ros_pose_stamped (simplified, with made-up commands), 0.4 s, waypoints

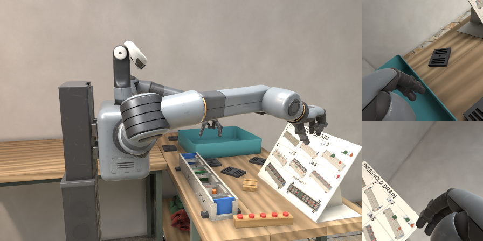R 588 -343 329, 45 22 -87, 79 37 50, 31, tips 17 23 124, 26 71 124, 6 70 124, -13 40 66. L 534 436 134, -6 -14 -99, -99 13 4, 91, tips 17 7 124, 28 -100 125, 6 -100 124, -13 -40 66. Base. Camera 14 -1108 565, 22 95 -21, 97 -22 0
right_pose: {position: {x: 0.5884, y: -0.3428, z: 0.3291}, orientation: {x: 0.517, y: 0.816, z: 0.218, w: 0.135}}
right_gripper: {position: 0.0310}
right_thumb: {thumb_x: 0.0169, thumb_y: 0.0230, thumb_z: 0.1236}
right_index: {index_x: 0.0257, index_y: 0.0706, index_z: 0.1242}
right_middle: {middle_x: 0.0056, middle_y: 0.0705, middle_z: 0.1245}
right_ring: {ring_x: -0.0131, ring_y: 0.0402, ring_z: 0.0662}
left_pose: {position: {x: 0.5342, y: 0.4360, z: 0.1336}, orientation: {x: 0.658, y: -0.749, z: 0.032, w: 0.070}}
left_gripper: {position: 0.0906}
left_thumb: {thumb_x: 0.0170, thumb_y: 0.0071, thumb_z: 0.1237}
left_index: {index_x: 0.0285, index_y: -0.1001, index_z: 0.1249}
left_middle: {middle_x: 0.0056, middle_y: -0.1001, middle_z: 0.1245}
left_ring: {ring_x: -0.0131, ring_y: -0.0404, ring_z: 0.0664}
base: {forward: 0.0000, left: 0.0000, turn_left: 0.000}

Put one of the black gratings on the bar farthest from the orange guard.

right_pose: {position: {x: 0.5883, y: -0.3430, z: 0.3291}, orientation: {x: 0.517, y: 0.816, z: 0.218, w: 0.135}}
right_thumb: {thumb_x: 0.0171, thumb_y: 0.0232, thumb_z: 0.1236}
right_index: {index_x: 0.0251, index_y: 0.0699, index_z: 0.1241}
right_middle: {middle_x: 0.0056, middle_y: 0.0708, middle_z: 0.1244}
right_ring: {ring_x: -0.0133, ring_y: 0.0400, ring_z: 0.0660}
left_pose: {position: {x: 0.5235, y: 0.5556, z: 0.1342}, orientation: {x: 0.821, y: -0.568, z: 0.031, w: 0.046}}
left_gripper: {position: 0.0907}
left_thumb: {thumb_x: 0.0171, thumb_y: 0.0073, thumb_z: 0.1234}
left_index: {index_x: 0.0287, index_y: -0.0998, index_z: 0.1253}
left_middle: {middle_x: 0.0056, middle_y: -0.1002, middle_z: 0.1245}
left_ring: {ring_x: -0.0135, ring_y: -0.0403, ring_z: 0.0657}
base: {forward: -0.0001, left: 0.0000, turn_left: 0.000}
